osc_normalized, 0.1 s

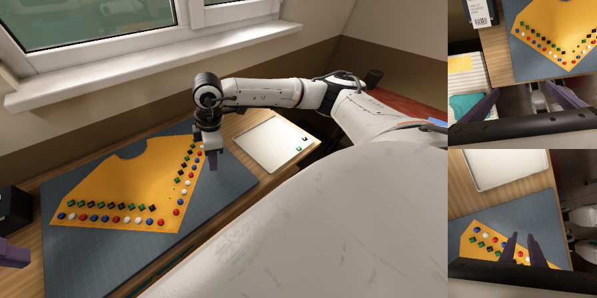R 418 -217 871, 1 1 -100, -90 44 0, 28. L 340 230 1040, 0 0 -100, 0 -100 0, 128. Base. Camera 132 -47 1323, 52 -39 -76, -60 -80 0

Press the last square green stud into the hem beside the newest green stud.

[-0.046, -0.141, 0.000, -0.001, -0.001, -0.109, 0.56, 0.000, 0.000, 0.000, 0.000, 0.000, 0.000, -1.00, 0.000, 0.000, 0.000]
